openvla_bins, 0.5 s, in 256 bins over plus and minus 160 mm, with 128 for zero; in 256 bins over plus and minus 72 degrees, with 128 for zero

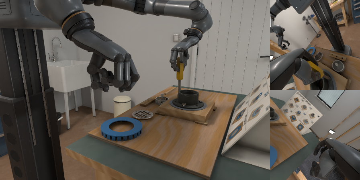R -47 6 406, 1 96 27, 96 6 -26, 9, tips 17 29 107, 25 64 109, 6 44 75, -13 40 67. L 194 -97 812, 1 97 26, 86 -14 49, 19, tips 17 -29 123, 25 -63 124, 6 -66 124, -14 -43 56. Base. Camera 319, 0 -96 -27

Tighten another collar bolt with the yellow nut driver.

128 128 128 128 128 128 24 128 128 128 128 128 128 128 128 128 128 128 128 130 128 128 128 158 137 12 128 128 128 128 128 128 128 128 128 128 128 128 128 128 128
